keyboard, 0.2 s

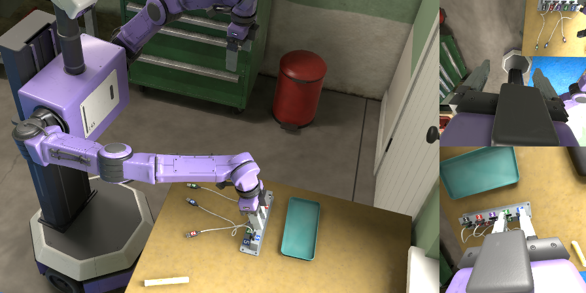R 190 1304 920, 32 94 -12, -28 -2 -96, 30. L 112 983 1260, 0 100 0, -43 0 -90, 94. Camera 1407, 4 73 68, 100 -6 0

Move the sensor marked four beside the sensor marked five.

R> d12 r3 w41 l1
